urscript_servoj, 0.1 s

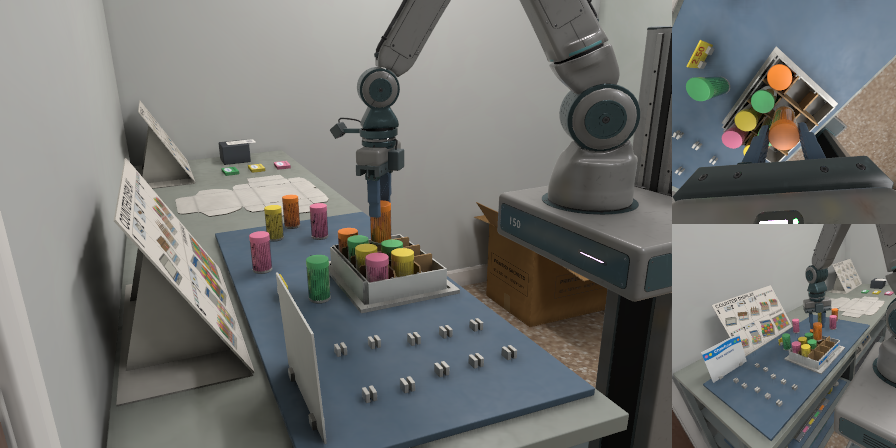R joints 32 22 10 127 -7 32 30, 419 -152 153, 0 0 -100, -73 -69 0, 40. Torso joints 613. Camera 827 777 467, -30 -90 -32, -94 34 -5
servoj([0.5594, 0.3760, 0.1801, 2.2165, -0.1223, 0.5539, 0.5263])
rq_move(161)
set_torso([0.613])

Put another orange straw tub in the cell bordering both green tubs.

servoj([0.5664, 0.3907, 0.1829, 2.2142, -0.1216, 0.5495, 0.5124])
rq_move(167)
